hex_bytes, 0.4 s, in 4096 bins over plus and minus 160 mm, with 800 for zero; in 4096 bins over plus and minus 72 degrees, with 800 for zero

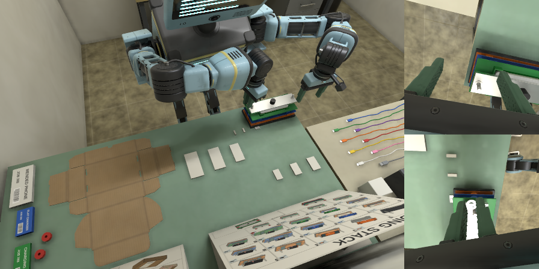R 183 733 601, -1 100 0, -54 0 84, 15. L 436 729 633, 0 100 0, -96 0 -29, 80. Base. Camera 867, 0 85 52, 100 0 0

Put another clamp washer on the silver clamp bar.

6AD7FB8BA800800800E3D800800800800800800459800800800
